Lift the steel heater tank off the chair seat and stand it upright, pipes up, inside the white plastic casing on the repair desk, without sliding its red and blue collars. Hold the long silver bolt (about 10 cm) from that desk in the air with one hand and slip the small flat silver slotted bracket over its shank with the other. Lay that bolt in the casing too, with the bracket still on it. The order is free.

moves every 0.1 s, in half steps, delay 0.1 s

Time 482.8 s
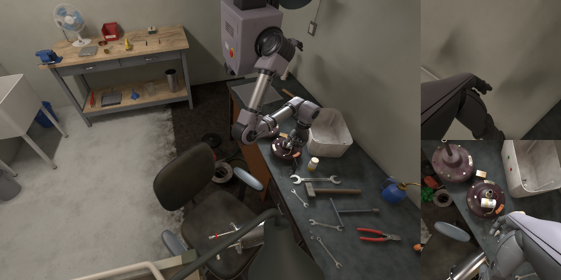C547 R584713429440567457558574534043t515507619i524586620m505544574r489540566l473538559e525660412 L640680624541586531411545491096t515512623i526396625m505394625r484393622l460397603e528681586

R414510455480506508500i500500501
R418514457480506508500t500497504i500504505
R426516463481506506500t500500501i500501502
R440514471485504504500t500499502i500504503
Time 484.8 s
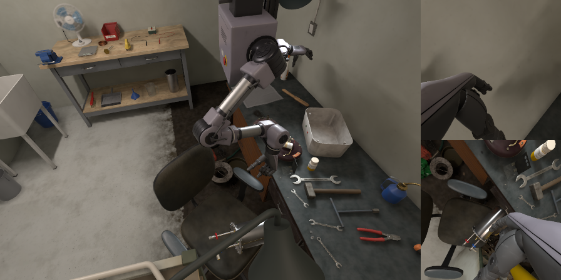C547 R538717391427554459556582508064t515493624i525600626m505544574r489540566l473538559e485647395 L647680584545586525411545504096t515512623i526396625m505394625r484393622l460397603e531681562

B471454456
B468450453
B466447450
B465445448
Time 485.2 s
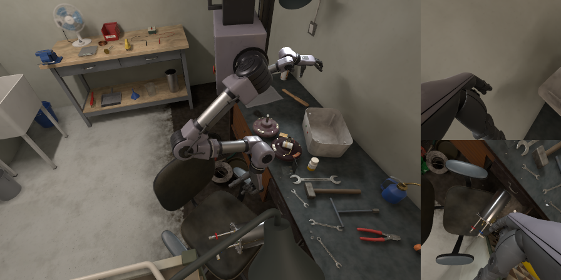C547 R517717371422554468557582501064t515493624i525600626m505544574r489540566l473538559e468647383 L648680550547586520412545515096t515512623i526396625m505394625r484393622l460397603e530681545

B464443447
B461440443
L497502498500500500500 B460439442
B460438442
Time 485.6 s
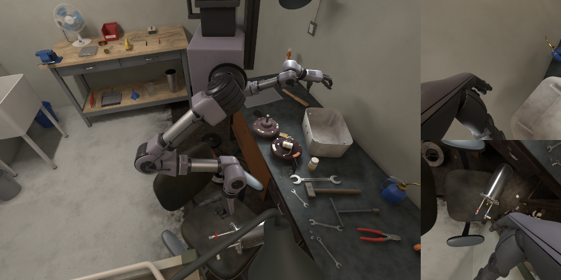C547 R480717346418554483556582490064t515493624i525600626m505544574r489540566l473538559e430647366 L642680497550586511416545531096t515512623i526396625m505394625r484393622l460397603e525681512

B460438441
L500500500 B459437440
B459436440
B459436440
